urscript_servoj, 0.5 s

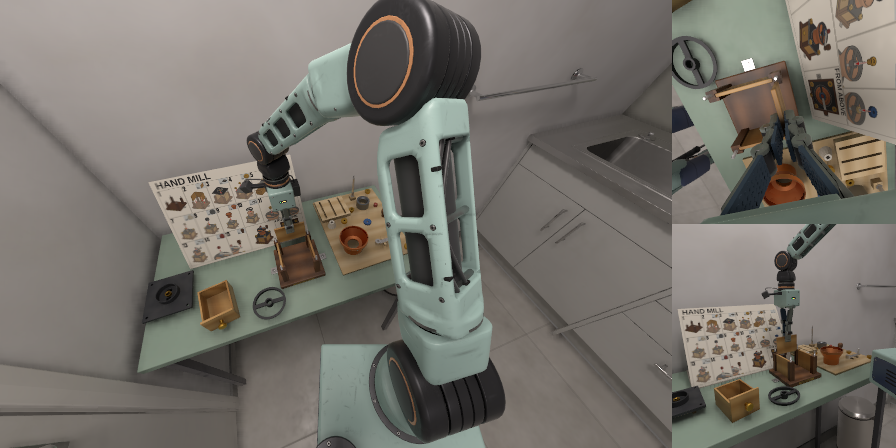R joints -13 32 28 101 -19 51 -60, 439 282 147, 0 0 -100, 94 33 0, 5. Torso joints 379. Base. Camera -3 135 690, 64 0 -77, 0 -100 0
servoj([-0.2327, 0.5654, 0.4860, 1.7632, -0.3291, 0.8892, -1.0436])
rq_move(246)
set_torso([0.379])
set_base([0.000, 0.000, 0.0000])

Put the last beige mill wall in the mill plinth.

servoj([-0.2526, 0.6318, 0.4564, 1.7885, -0.3674, 0.7994, -1.0163])
rq_move(255)
